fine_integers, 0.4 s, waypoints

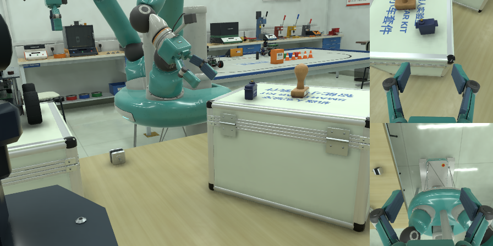R 433 69 408, 0 0 -100, 0 -100 0, 96. L 163 667 279, -42 63 -65, 86 50 -7, 74. Camera 573 1409 420, -41 -87 -29, -90 44 -5
43331,6943,40777,31410,-1,-17,9599,16327,66693,27886,-11872,-19981,-4593,7387

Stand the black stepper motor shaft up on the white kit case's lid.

43325,6951,40784,31418,0,-9,9600,21623,60432,23927,-15284,-21594,-2717,7388
